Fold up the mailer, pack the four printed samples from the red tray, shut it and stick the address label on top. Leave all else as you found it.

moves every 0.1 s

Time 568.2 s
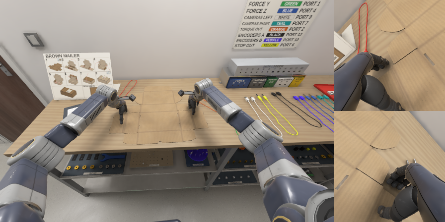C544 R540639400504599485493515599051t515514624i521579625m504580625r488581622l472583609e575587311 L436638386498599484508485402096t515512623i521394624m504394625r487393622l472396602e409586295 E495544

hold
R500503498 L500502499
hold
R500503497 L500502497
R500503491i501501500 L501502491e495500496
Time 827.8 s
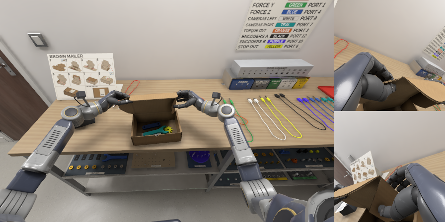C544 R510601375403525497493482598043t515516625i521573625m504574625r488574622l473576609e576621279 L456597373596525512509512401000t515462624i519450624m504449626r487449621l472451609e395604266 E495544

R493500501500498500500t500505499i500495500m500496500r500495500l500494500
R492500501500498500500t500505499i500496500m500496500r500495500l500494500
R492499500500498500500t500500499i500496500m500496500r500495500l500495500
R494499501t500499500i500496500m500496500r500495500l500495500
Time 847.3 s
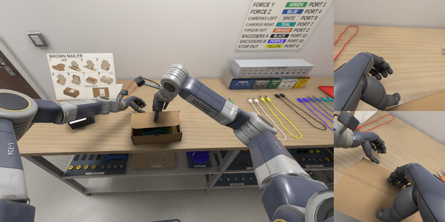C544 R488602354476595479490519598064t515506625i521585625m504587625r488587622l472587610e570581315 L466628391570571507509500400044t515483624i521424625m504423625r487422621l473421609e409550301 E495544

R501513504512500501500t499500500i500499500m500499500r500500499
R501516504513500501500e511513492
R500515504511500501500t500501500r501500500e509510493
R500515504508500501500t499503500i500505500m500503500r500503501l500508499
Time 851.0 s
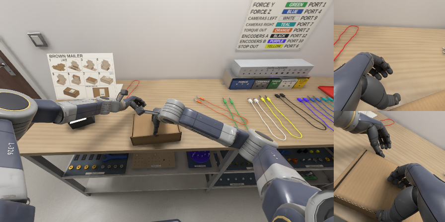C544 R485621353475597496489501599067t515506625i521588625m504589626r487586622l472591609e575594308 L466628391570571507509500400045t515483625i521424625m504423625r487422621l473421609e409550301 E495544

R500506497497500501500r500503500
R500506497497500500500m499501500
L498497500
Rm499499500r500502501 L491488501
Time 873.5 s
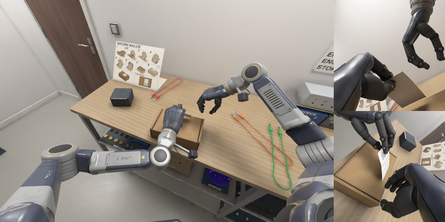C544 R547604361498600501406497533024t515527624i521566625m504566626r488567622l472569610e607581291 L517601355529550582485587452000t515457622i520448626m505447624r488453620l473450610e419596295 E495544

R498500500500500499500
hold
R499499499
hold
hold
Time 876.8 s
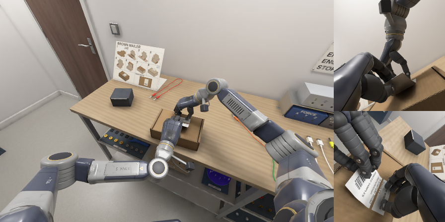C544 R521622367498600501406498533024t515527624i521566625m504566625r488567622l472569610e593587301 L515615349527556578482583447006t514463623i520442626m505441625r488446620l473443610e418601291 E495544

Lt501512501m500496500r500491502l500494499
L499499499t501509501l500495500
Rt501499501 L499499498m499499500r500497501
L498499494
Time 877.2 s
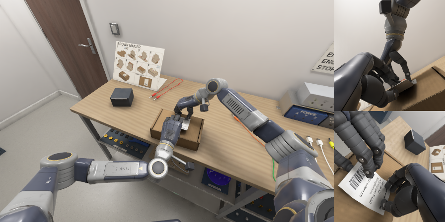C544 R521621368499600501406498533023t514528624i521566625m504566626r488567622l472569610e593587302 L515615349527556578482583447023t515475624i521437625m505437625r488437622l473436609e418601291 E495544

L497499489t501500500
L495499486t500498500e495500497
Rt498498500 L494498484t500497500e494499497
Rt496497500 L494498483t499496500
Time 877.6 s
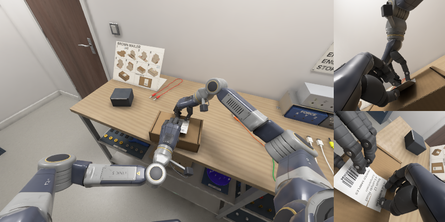C544 R521622367499600500406498533022t519530625i521566625m504566626r488567622l472569610e593587301 L513615344527556578482583447023t516475625i521437625m504437625r488436622l473434610e416601290 E495544

Rt495496500 L494498484t498496499
Rt496496500 L496499490t499496499
Rt496496500
Lt500498500
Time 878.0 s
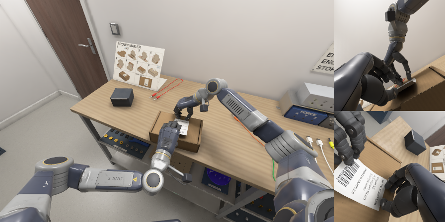C544 R521622367499600501406498533023t516528624i521566625m504566625r488567622l472569610e593587302 L512615340527556578482583447019t515471624i521437625m504437625r488436622l473434610e415602288 E495544

Rt496496501
Rm500501500
Rt495496501
Rt495495501 L500500500
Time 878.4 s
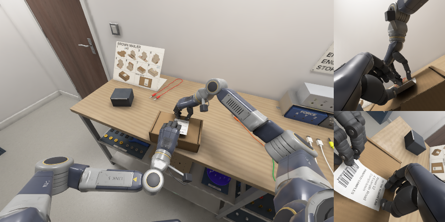C544 R521622367498600500406498533023t516528624i521566625m504567625r488567622l472569610e593587302 L512615340527556578482583447018t515470624i521437625m504437625r488436622l473434610e415602288 E495544

hold
hold
L498499497
Rt495495501 L496498493
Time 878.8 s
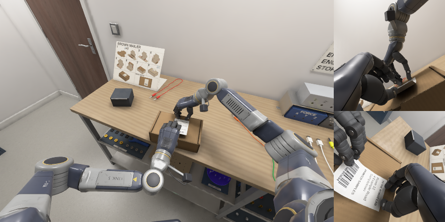C544 R521622367498600500406498533023t515528624i521566625m504567625r488567622l472569610e593587302 L512615340527556578482583447018t515470624i521437625m504437625r488436622l473434610e414602288 E495544

L495498491
Rt495494501 L495499491
L495499492
L496498493
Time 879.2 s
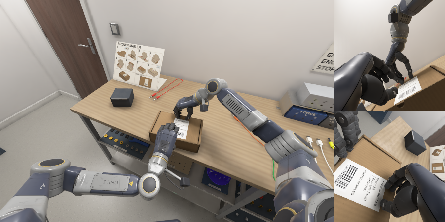C544 R521622367498600500406498533023t515528624i521566625m504567625r488567622l472569610e593587302 L510614337527556578482583447018t515470624i521437625m504437625r488436622l473434610e412602287 E495544

L498499496
hold
L500500499
hold
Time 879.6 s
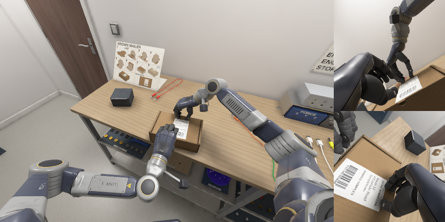C544 R521622367498600500406498533023t515528624i521566625m504567625r488567622l472569610e593587302 L509614335527556578482583447018t515470624i521437625m504437625r488436622l473434610e412602286 E495544

R502503500500499500500t496494501 L498498500
R501499498500496500500 L491490500
R500494495501494500500t496493500 L482482500e481485499
R497494489501495501500t499497500e503497499 L473480500499499500500e473479496
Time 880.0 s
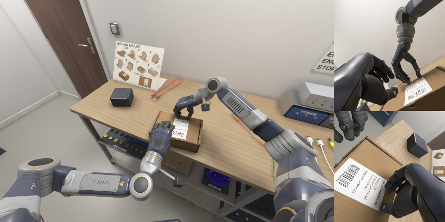C544 R521620366498600501404498528029t511522625i521566625m504567625r488567622l472569610e593587302 L503608335527556578482583447018t515470624i521437625m504437625r488436622l473434610e407599285 E495544

R495496483t503503499 L465481500498498500500
R495500485t504505500 L457485501496498501500
R497504491 L450489503495497501500e458467474
R499507496 L446491505494496501500e459462468
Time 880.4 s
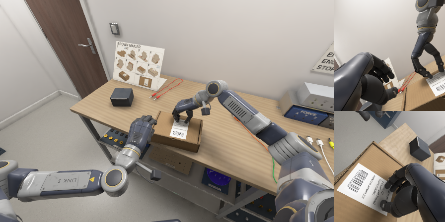C544 R519621361498600501404498527025t515526625i521566625m504567625r488567622l472569610e595588300 L486603336524560576483580442018t515470624i521437625m504437625r488436622l473434610e391587277 E495544

R500507498 L444492505494495502500e462459462
R500505498 L444492505494495502500e465457456
R500504498 L444492505493496501500e473454453
R499499497t501501500 L443492506493496501500e480454451
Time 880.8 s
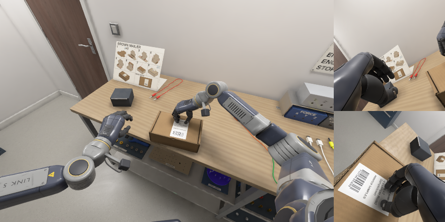C544 R519622361498600501404498527024t514527625i521566625m504567625r488567622l472569610e595588300 L458600339517569570486572432018t515470624i521437625m504437625r488436622l473434610e376568258 E495544

R498494493e500500500 L443493505494495501500e487457452
R496493484e504501496 L444492505494495502500e494460456
R495496476500500500500e507503493 L444491504494496502500e499463460
R496501480 L444491504494496501500e503466464
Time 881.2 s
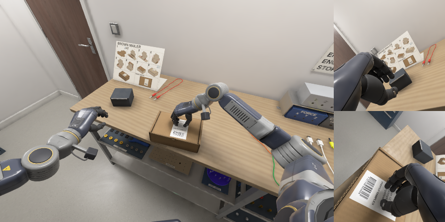C544 R517620353498600501404498526024t515528625i521566625m504567625r488567622l472569610e597589298 L432597341511576564489565425018t515470624i521437625m504437625r488436622l473434610e373550237 E495544

R498505489 L443492505494495501500
R499507495 L443493506494495502500
R499507498 L448493505494496502500
R500505499 L468495503
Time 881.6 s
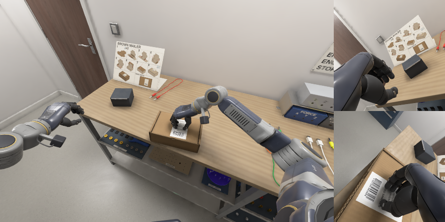C544 R517622352498600501404498527024t515527625i521566625m504567625r488567622l472569610e598591296 L409594343505582558493558419018t515470624i521437625m504437625r488436622l473434610e375539226 E495544

R501503498 L490498500499499500500
R500498496
R499493493
R497492484
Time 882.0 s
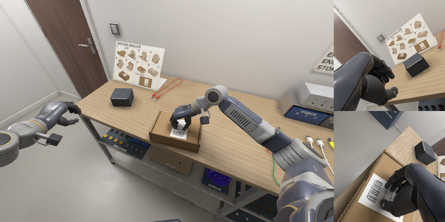C544 R516620349498600500404498526024t515528625i521566625m504567625r488567622l472569610e598590296 L408594343506582557494557418018t515470624i521437625m504437625r488436622l473434610e376538225 E495544

R494495475
R495501479
R497506488
R499508495e502502497
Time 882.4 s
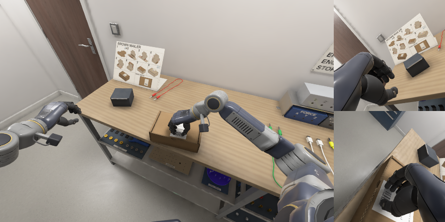C544 R514622342498600501404498526024t515528625i521566625m504567625r488567622l472569610e599593293 L408594343505582557494558418018t515470624i521437625m504437625r488436622l473434610e376538226 E495544

R500508497
R501505498
Rt500499500
hold
hold
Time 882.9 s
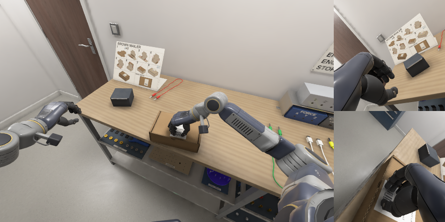C544 R514622342498600501404498527023t515528624i521566625m504567625r488567622l472569610e600593293 L408594343505582557494558418018t515470624i521437625m504437625r488436622l473434610e376538226 E495544

R501495499t501494500i500504500m500504500r500504500l500504500 Lt500504500i500496500m500495500r500496500l500496500
R502486499t501484500i500512500m500512500r500511500l500512500 Lt500513500i500488500m500487500r500490500l500489500
R503475498t500478500i500520500m500519500r500515501l499520500 Lt500521500i500480500m500485500r500483500l499481500
R506469497500501500500t500475500i500525500m500524500r500521501l500520498 Lt500525500i500475500m500481501r500477500l499479499
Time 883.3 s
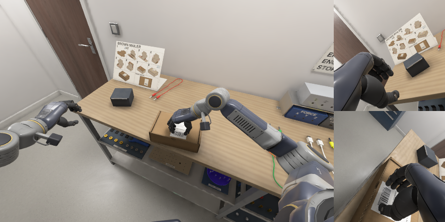C544 R515618342499600500404499526041t515518624i521574626m504574626r488574622l472577610e600590294 L408594343505582557494557418033t515477624i521429626m504429625r488429622l473426610e376538225 E495544

R515469491500505500500t500475499i500523500m500526500r500523501l501517495e512486496 Lt500526500i500474500m500478501r500478501l500479495
R527473486500509500500t500482499i500519499m500520500r500524499l501512495e520489484 Lt501520499i500480499m500476500r500478500l501484494
R539478481500514501500t500489498e526496470 Lt500515498m500480499r500485499l500488494
R548482476500518500500l499507496e529500459 Li500494499r500489499
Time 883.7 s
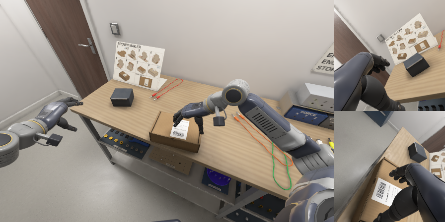C544 R526605337498600501408498539096t515489623i521604625m504605626r487605622l473600605e609586287 L408594343505582557494557418096t515509624i521397625m504398626r488399622l473400605e376539225 E495544

R551483474500520500500l499505497e527501453
R551484473500520500500i500502499e523501450
R551485474499520500500e518501449
R551485474499520500500e513500448
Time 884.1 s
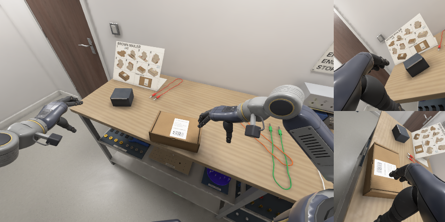C544 R548598326498600502424497565096t515487623i521602625m504606626r487607622l472601604e619587265 L408594343505582557494558418096t515513623i521395625m504393625r488393622l472398603e376538226 E495544

R551484474499519499500 Ll500498499
R548485475499518499500
R529491484499511500500
R510497495500504500500
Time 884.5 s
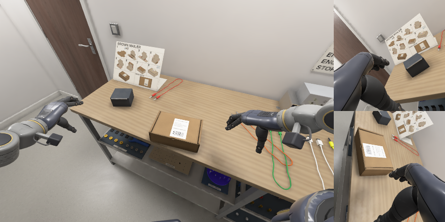C544 R566592316498600502443497582096t515487623i521602625m504606626r487607622l472602604e621588246 L408594344505582557494558418096t515513623i521396625m504393625r488393622l472396602e375539226 E495544

hold
hold
hold
hold
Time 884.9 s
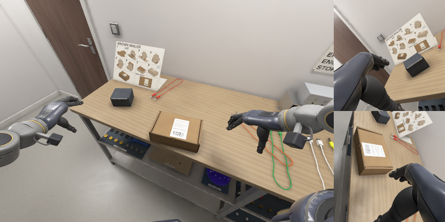C544 R567592316499600502443498582096t515487623i521602625m504606626r487607622l472602604e621588246 L408594344505582557494557418096t515513623i521396625m504393625r488393622l472396602e376539226 E495544

R501499497
L501499497
hold
L500499499
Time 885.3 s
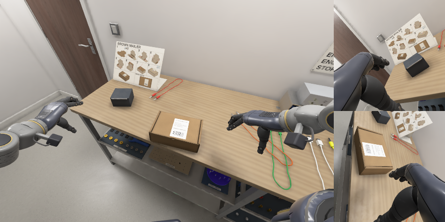C544 R567592316499600502443498582096t515487623i521602625m504606626r487607622l472602603e621588246 L408594343505582557494557418096t515513623i521396625m504393625r488393622l472396602e376538226 E495544

hold
hold
hold
hold
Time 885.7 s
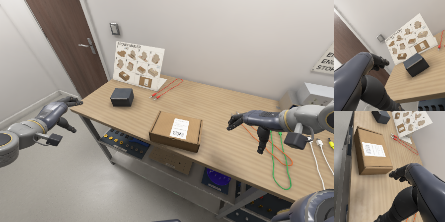C544 R567592316499600502443498582096t515487623i521602625m504606626r487607622l472602603e621588246 L408594343505582557494557418096t515513623i521396625m504393625r488393622l472396602e376538226 E495544

hold
hold
hold
hold
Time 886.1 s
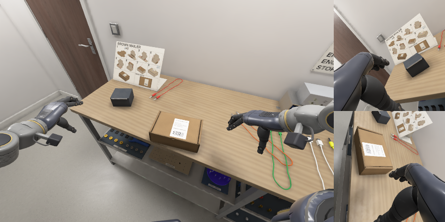C544 R567592316499600502443498582096t515487623i521602625m504606626r487607622l472602603e621588246 L408594343505582557494557418096t515513623i521396625m504393625r488393622l472396602e376538226 E495544

done
